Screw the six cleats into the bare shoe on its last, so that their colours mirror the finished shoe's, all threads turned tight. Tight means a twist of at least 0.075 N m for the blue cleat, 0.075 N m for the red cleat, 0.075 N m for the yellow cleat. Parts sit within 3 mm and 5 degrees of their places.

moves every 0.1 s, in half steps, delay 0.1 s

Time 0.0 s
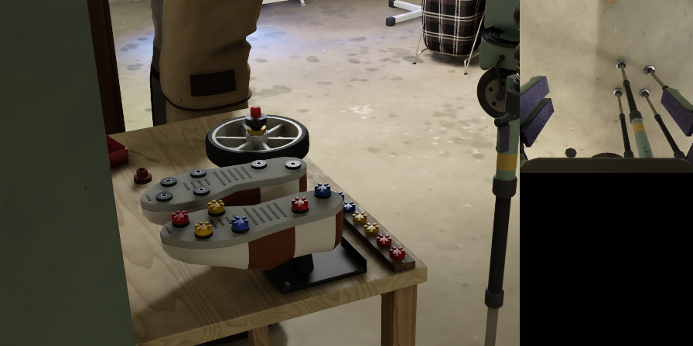C526 R600653568500600500457500590120e680632586

hold
B504498500
B516492500
B531485500
B543479500
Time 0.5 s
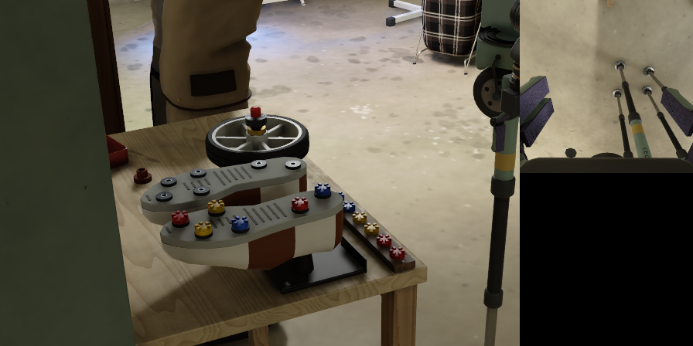C526 R597653568499600500457500590120e677632586

B548476500
B550475501
B544478501
B532484500
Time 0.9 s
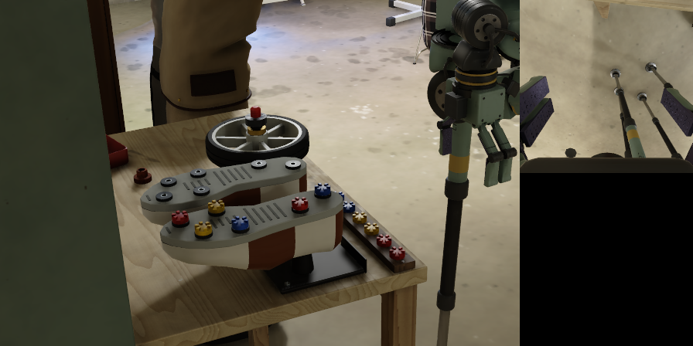C526 R573653569500600500457500590120e656632586

B517492500
hold
hold
hold
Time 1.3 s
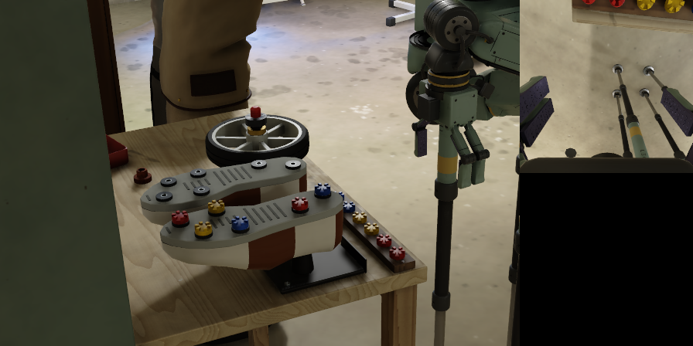C526 R566653569500600500457500590120e646631586

hold
hold
hold
R496500498500478500460e508462521
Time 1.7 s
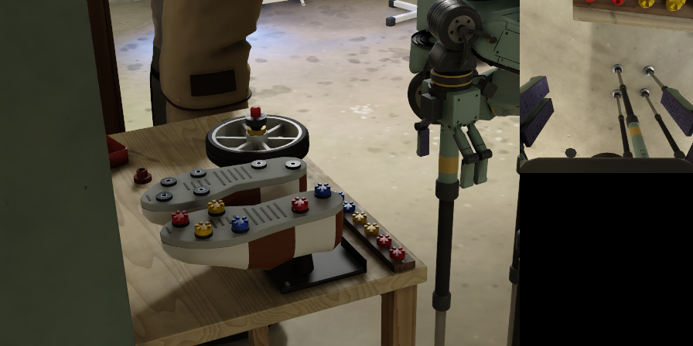C526 R567653569500600500457500590120e646632586

R491500493500454500460e509436533
R489500489500426500460e503444526
R487500487500406500460e495462512
R484500484500396500460e491464507
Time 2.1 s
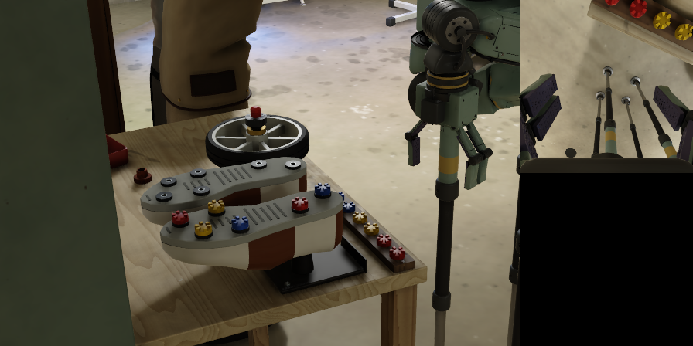C526 R565653567500600500425500566102e647622590

R482500484500394500460e489460509
R478500482498392502460e484472498
R476500479498392502460e482492484
R474504477500394500465e476496477
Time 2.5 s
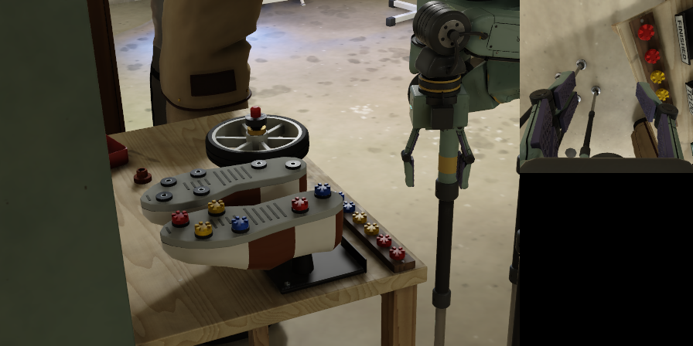C526 R561653563500600500400500496066e644615591

R471506475500394500500e475496475
R471508475500394500500e474496477
R471510475498392502500e476496479
R473514475498392500500e476502477
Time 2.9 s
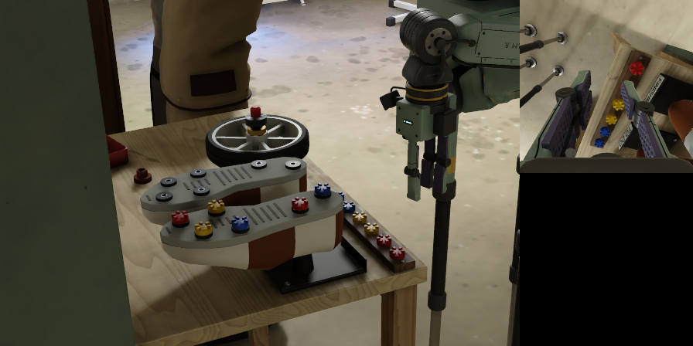C526 R555655558500600501431501428036e639614586

R474514477500392500500e478502480
R478518482500392500500e482510480
R482520484498392500500e487496491
R485522486498392500500e491504489
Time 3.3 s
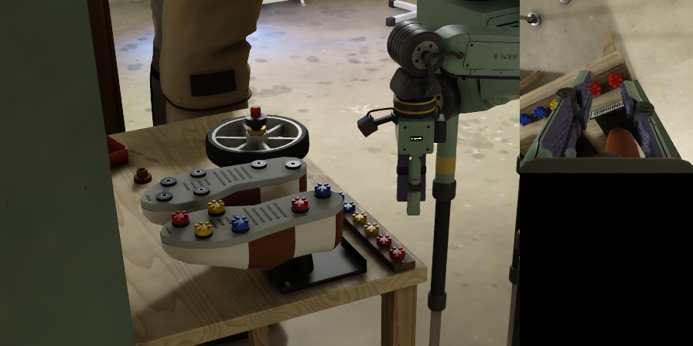C526 R550658554500600500502500400036e634615582

R489520489500394500500e492498495
R491522491500396502500e495512491
R492520495498396500500e498502498
R494518497498394500500e500502498
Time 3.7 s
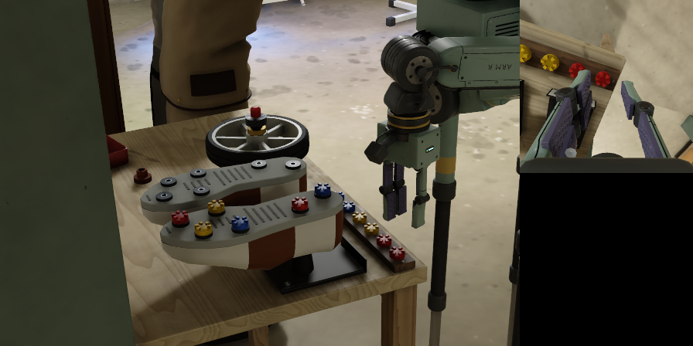C526 R548663551500600500571500429036e632615580

R496516498500394500500e500500500
R498516498500392502500e502498502
R500514498500396500500e502506498
R500510500500416500500e502502500
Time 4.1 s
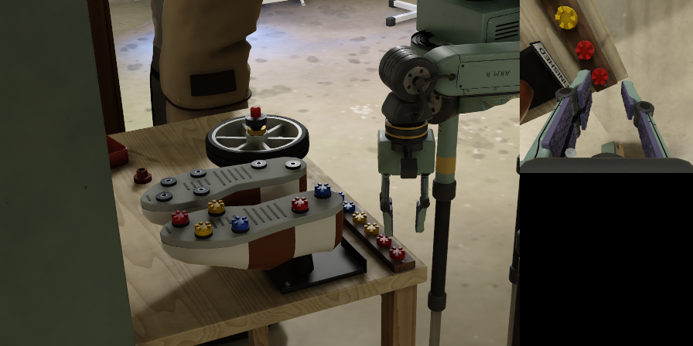C526 R547666551500600500600500499036e632615580

R500510500500438500500
R500506500500464500500
hold
hold
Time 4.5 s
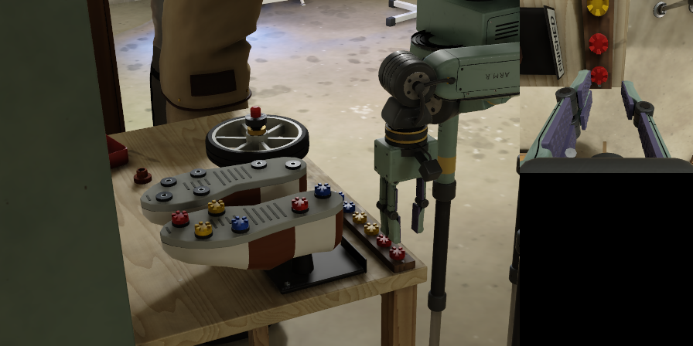C526 R547668551500600500593500537036e632614580

R494510499
R490522499
R488530499
R490530499
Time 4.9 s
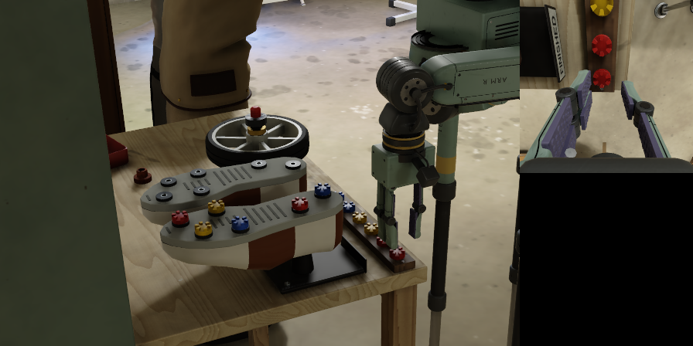C526 R546671551500600500593500536036e631615579

R494528499
R496522500500500500497
R498516500
R500508500500500500484
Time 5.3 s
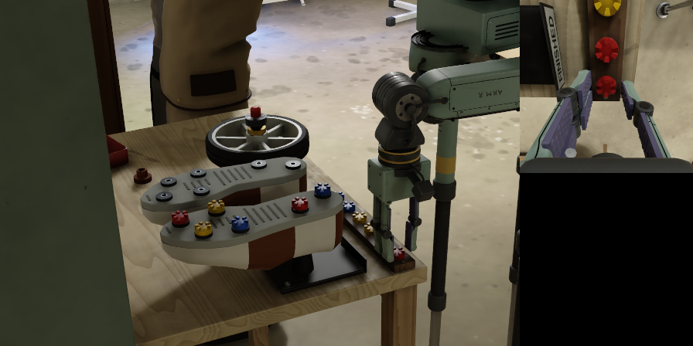C526 R544676550500600500593500536033e630617578

R500504500500498500500
R500502500500496500500
hold
hold
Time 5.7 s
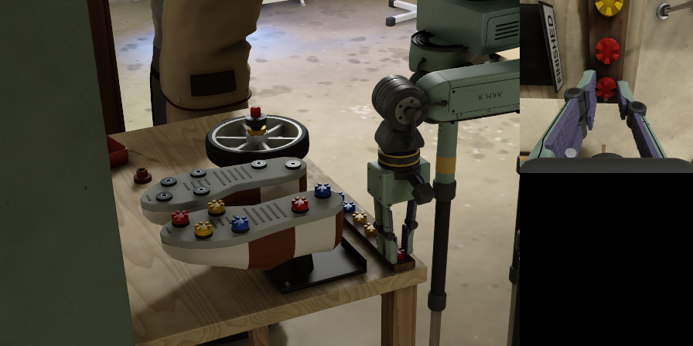C526 R544677551500600500593500538023e630617577

R500482500500498500494
R500458500
R500430500e497478508
R500410500e494496497
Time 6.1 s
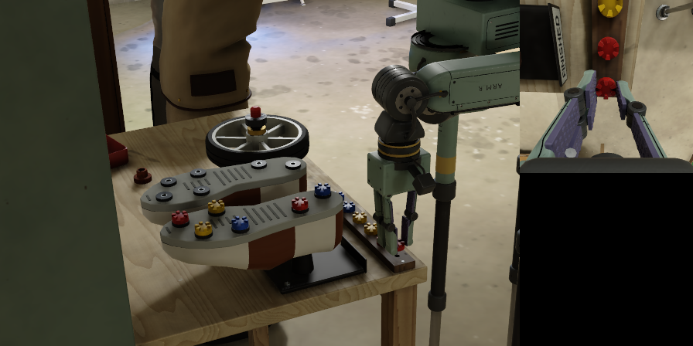C526 R544671551500600500592500539023e630615578

R498396502500496500500e487494493
R491390505500492500500e475492487
R476390514500486500500e458488479
R459402524500480498500e439494467
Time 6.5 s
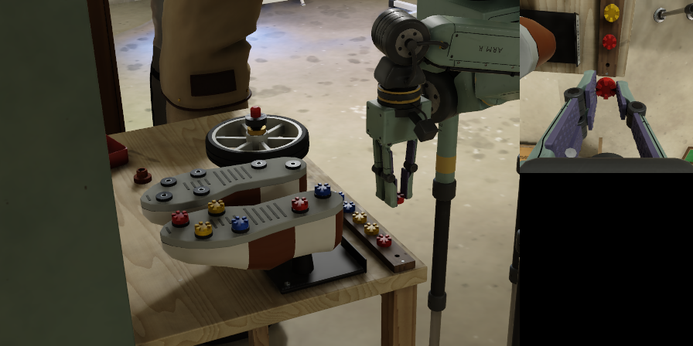C526 R543649551499600500591501542023e628613577

R433430539500478498500e423490464
R412460553500478498500e413490465
R399486560500478500500e407494466
R395496561500478500500e404492472
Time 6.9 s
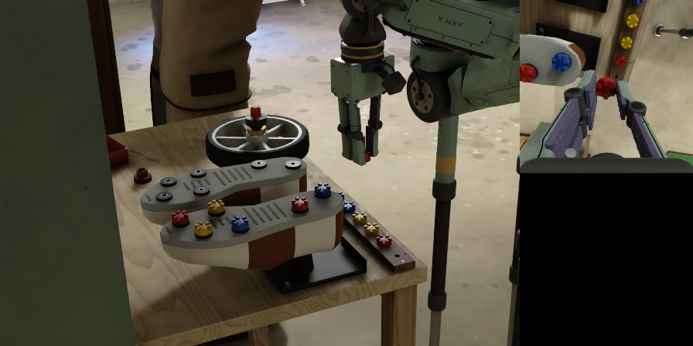C526 R528636560500600500583500556023e613611571

R397502559500478502500e407488482
R399502560500478502500e410480492
R405502556500478502500e415476501
R412502553500478502500e421476506
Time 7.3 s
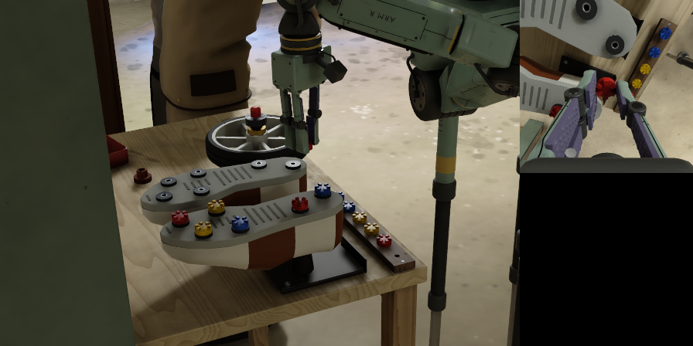C526 R505636573501600499572500570023e589606567

R423502546502478502500e425490504
R438502536502480502500e441494506
R453502527500482502500e455492507
R466500520500486500500
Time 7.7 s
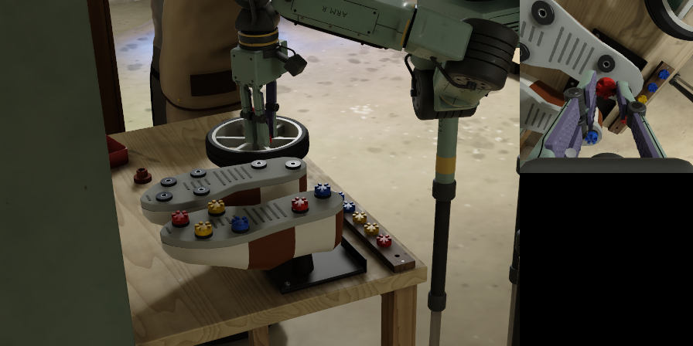C526 R492637581500600500561500579023e578605567

R483500510
hold
R500500500500500502500
hold
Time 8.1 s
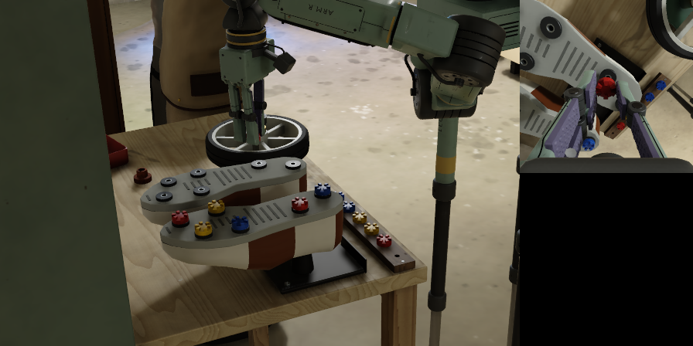C526 R488637583500600500558500582023e573603568

R502502500
R504512498500494500500
R506522499500490500500
R508528499500488500500
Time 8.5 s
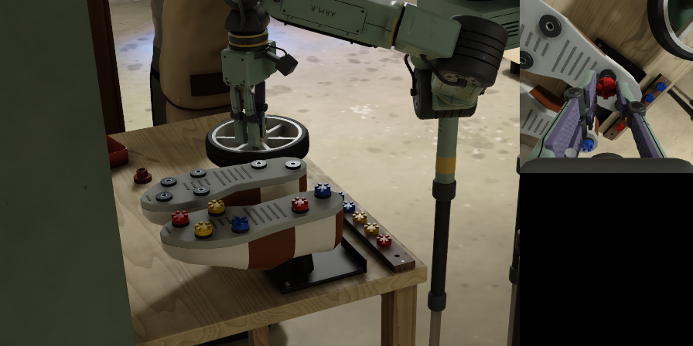C526 R489638583500600500556500583023e574604568

R506530499500488500500
R504528498500490500500
R504524498500494500500
R502516500
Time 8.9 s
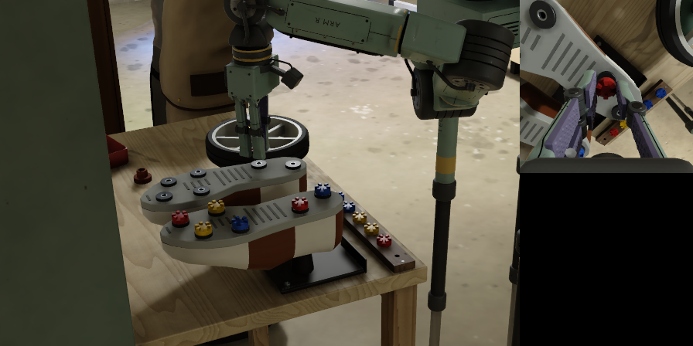C526 R490644583500600500549500587023e576605567

R500512500
R500508500
R500506500
R500504500
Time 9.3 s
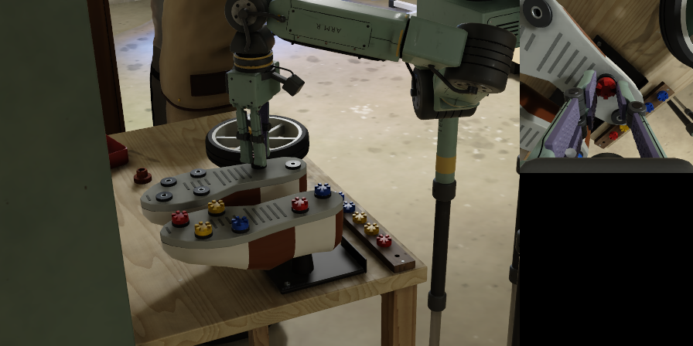C526 R490647583500600500549500587023e577606567

hold
hold
R500500500500532500500
R500500500500566500500
R500500500500590500500e484540482
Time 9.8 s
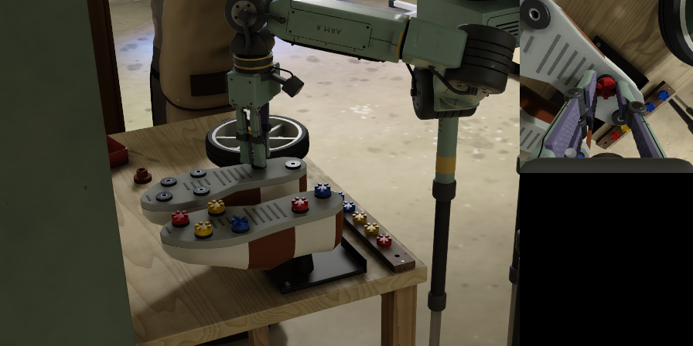C526 R490647583500600500556500583023e577607566

R500500500500604500500
R500500500500610500500
R500500500500614500500e493518493
R500500500500612500500e498500500
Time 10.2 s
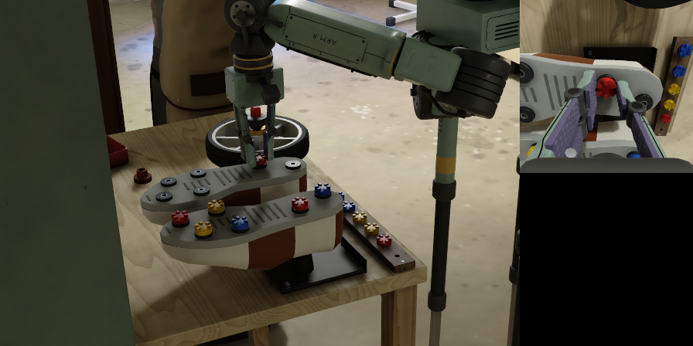C526 R490647583500600500597500525023e573615563

R500500500500614500500e502494502
R500500500500614500500e500500500
R500500500500612500500e500500500
R500500502500612500500e498504498
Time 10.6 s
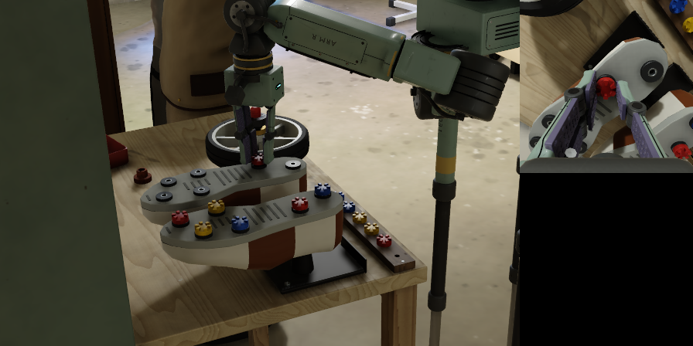C526 R490647583500600500585500447023e573615563

R500500502500614500500e500500500
R500500502500616500500e498502500
R500500502500614500500e500496502
R500500502500612500500e498504498
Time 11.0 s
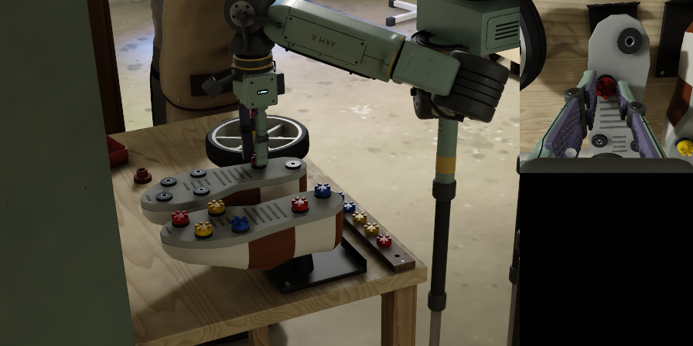C526 R490647583500600500520500402023e573616562

R500500502500612500500e500500500
R500500502500612500500e504494502
R500500502500612500500e502498500
R502500502500612500500e502498500
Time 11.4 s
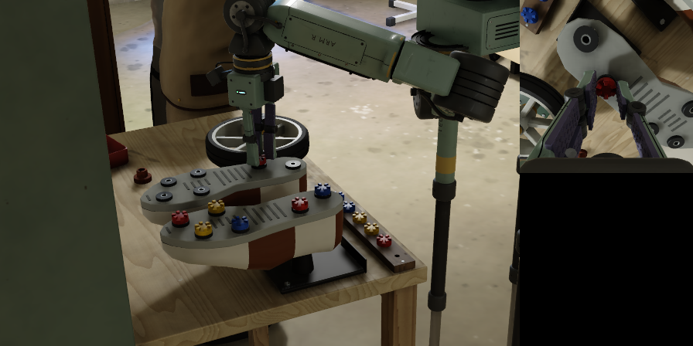C526 R490647583500600500442500418023e573615563

R502500502500612500500e500502500
R502500502500614500500e500500500
R502500502500612500500e498504498
R502500500500612500500e500500500
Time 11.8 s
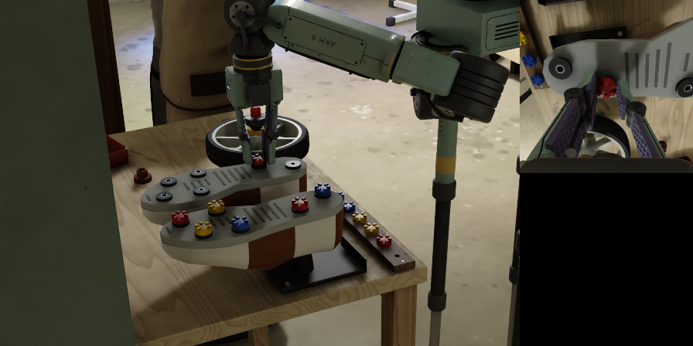C526 R490647583500600500401500486023e573616562

R502500500500614500500e500502500
R502500500500612500500e502498500
R502500500500614500500e498502500
R502500500500614500500e500500500
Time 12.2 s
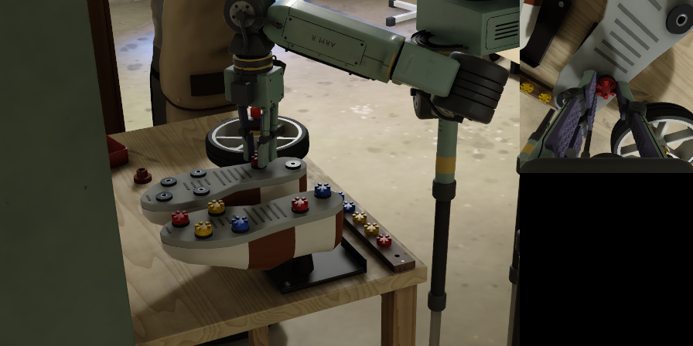C526 R490647583500600500422500562023e573616562

R500500500500612500500e498502500
R500500500500598500500
R500500500500580500510
R500500500500546500508
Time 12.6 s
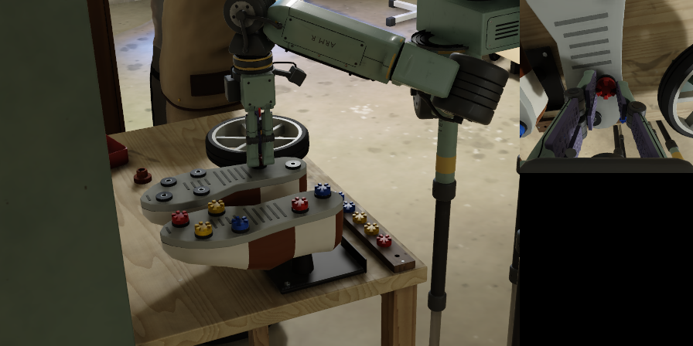C526 R490647583500600500488500599023e572617562

R500500500500508500500
R502500500500466500500
R500500500500436500500
R500500500500412500500e517464512
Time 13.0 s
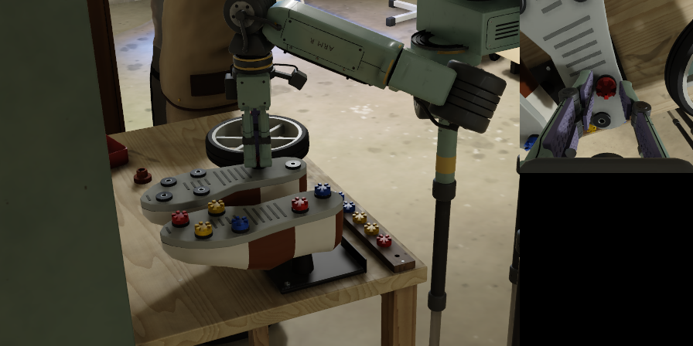C526 R490647583500600500498500600031e572619561

R500500500500396500500
R500500500500390500500
R500498500500390500500
R500498500500386500500e511476511
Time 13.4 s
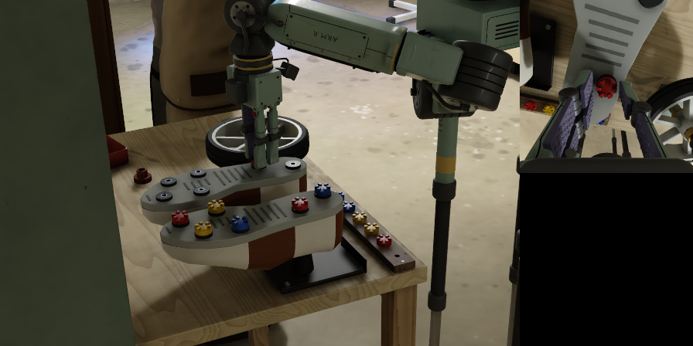C526 R490647583500600500434500575031e575611564

R500500500500386502500e508490505
R500502500500388502500e502502498
R500500500500390500500e502496502
R500500500502388500500e500498502
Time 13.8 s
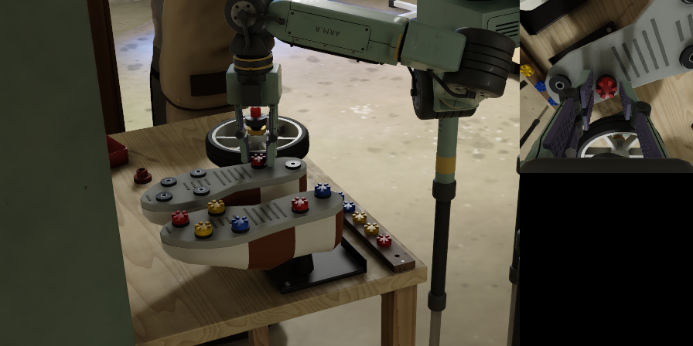C526 R490647583500600499400500504031e577608566

R500500500500388500500e500502500
R500500500500390500500e500500500
R500500500500390500500e498504498
R500498500500388500500e504494502
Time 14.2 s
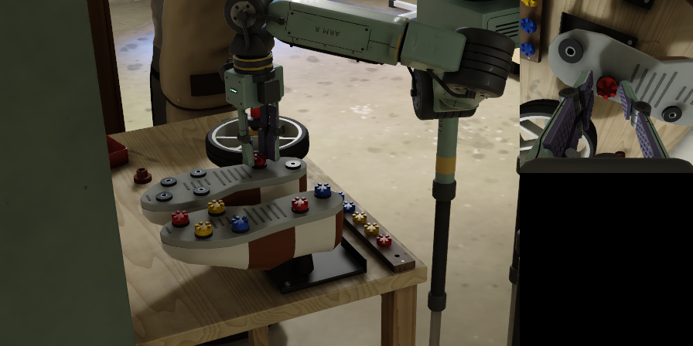C526 R490647583500600500428500431031e576607566

R500500500500390500500e500498500
R500500500500388500500e502498500
R500500500500390500500e500502498
R500500500500390500500e500504498
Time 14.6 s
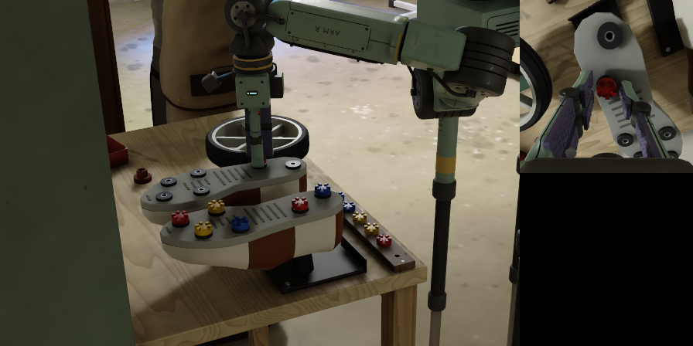C526 R490647583500600500501500400031e577607566

R500500500500390500500e500500500
R500500500500390500500e498506498
R500500500500388500500e502496502
R500500500500386500500e502500500
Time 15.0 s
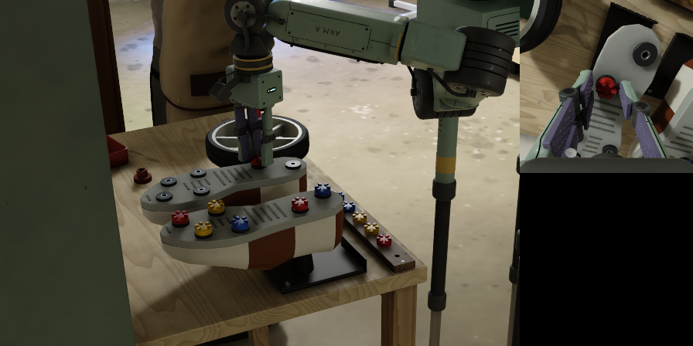C526 R490647583500600500572500430031e576607566

R500500500500388500500e502496502
R500500500500390500500e500500500
R500500500500390500500e498504498
R500500500500388500500e500500500
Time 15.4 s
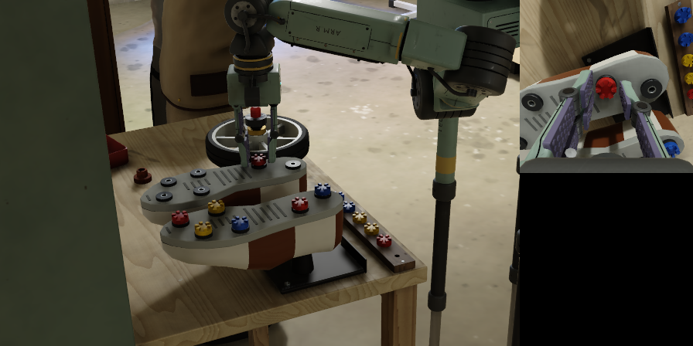C526 R490647583500600500600500504031e577607566

R500500500500390500500
R500500500500402500500e507478511
R500498500500418500488e500496502
R500500500500448500500
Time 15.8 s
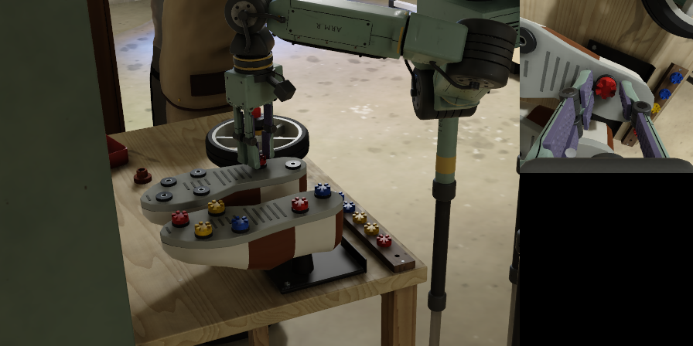C526 R490647583500600500569500573031e578604568

R500500500500476500500
R500500500
hold
R500500500500500500494
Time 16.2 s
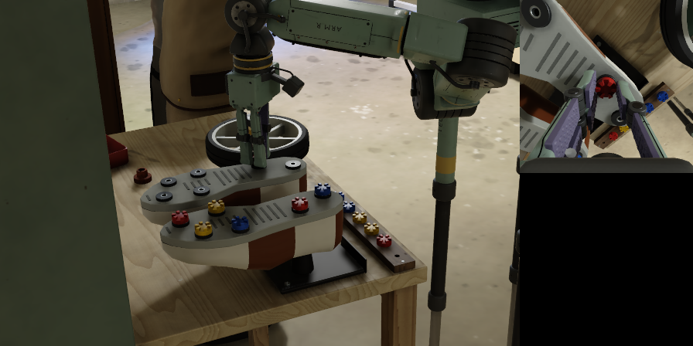C526 R490647583500600500549500587023e578604568

hold
R500500500500506500500
R500500500500532500500
R500500500500562500500e490530485
